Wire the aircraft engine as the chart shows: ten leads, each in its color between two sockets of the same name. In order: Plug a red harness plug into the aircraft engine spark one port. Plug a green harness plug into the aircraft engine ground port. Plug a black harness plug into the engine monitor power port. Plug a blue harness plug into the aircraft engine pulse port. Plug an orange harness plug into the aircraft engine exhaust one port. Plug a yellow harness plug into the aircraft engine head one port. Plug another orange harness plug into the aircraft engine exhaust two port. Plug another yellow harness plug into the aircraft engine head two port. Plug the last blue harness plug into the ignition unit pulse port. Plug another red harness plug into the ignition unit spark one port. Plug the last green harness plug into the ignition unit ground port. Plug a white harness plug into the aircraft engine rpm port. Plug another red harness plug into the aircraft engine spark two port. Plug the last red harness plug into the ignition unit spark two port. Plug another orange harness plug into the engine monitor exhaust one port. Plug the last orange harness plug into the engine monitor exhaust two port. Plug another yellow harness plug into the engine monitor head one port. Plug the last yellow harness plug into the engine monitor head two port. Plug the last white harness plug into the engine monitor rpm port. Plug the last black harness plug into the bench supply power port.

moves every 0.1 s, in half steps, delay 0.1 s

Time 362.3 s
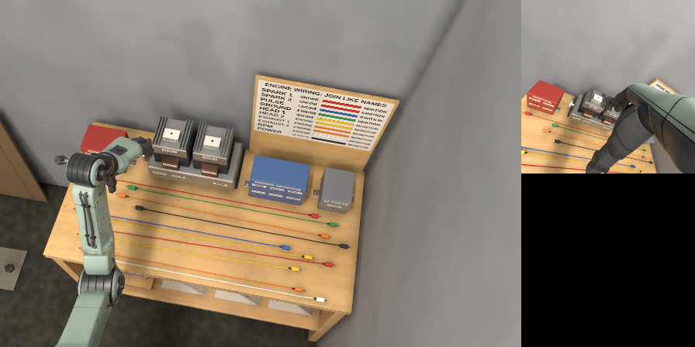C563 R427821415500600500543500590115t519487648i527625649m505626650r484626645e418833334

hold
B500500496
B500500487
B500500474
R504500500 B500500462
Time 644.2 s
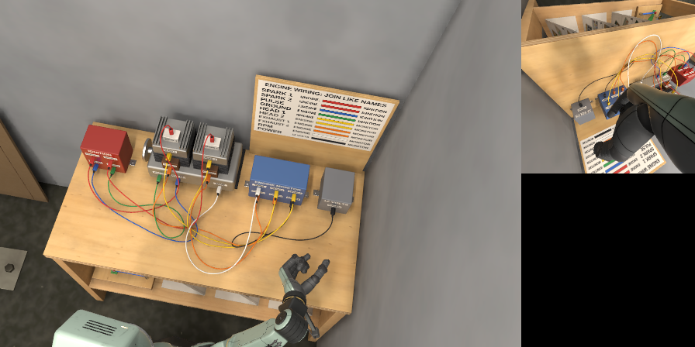C563 R565868364567510574442570542038t519517649i519595650m508552590r487548580e483897295

R500500500
hold
hold
hold
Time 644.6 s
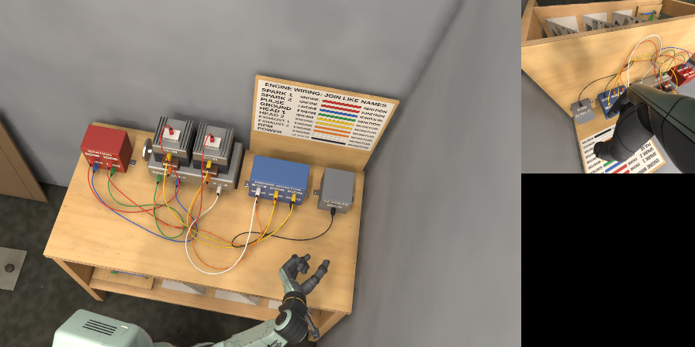C563 R565868364567510574442570542038t519517649i519595650m508552590r487548580e483897295

hold
hold
hold
hold
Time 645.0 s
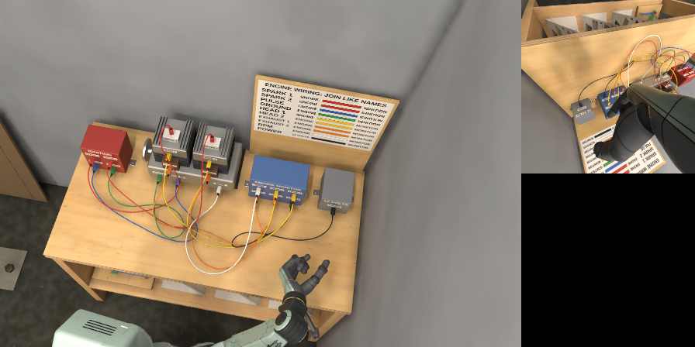C563 R565868364567510574442570542038t519517649i519595650m508552590r487548580e483897295

done
